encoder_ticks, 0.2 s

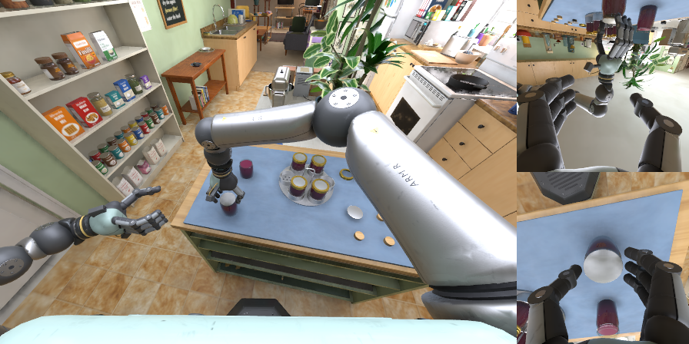R joints 100 -10 -111 75 -69 15 103, 499 124 988, 1 2 -100, 27 96 2, 65, tips 0 -42 145, 23 40 147, 0 41 147, -23 40 147. L joints 79 105 -121 120 14 51 -30, 393 298 1115, 44 -90 -2, 90 44 1, 84, tips 0 51 145, 23 -50 146, 0 -50 147, -23 -50 147. Torso joints 817. Base. Camera 133 4 1542, 67 0 -74, 1 -100 0
3188,1929,787,2906,1261,2217,3217,65,0,-42,145,23,40,147,0,41,147,-23,40,147,2945,3240,672,3416,2212,2630,1706,84,0,51,145,23,-50,146,0,-50,147,-23,-50,147,817,0,0,2048

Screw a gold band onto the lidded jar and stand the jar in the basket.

3188,1931,787,2909,1261,2217,3218,80,0,-49,145,23,49,147,0,48,147,-23,47,147,2945,3240,672,3416,2212,2630,1706,84,0,51,145,23,-50,146,0,-50,147,-23,-50,147,817,0,0,2048
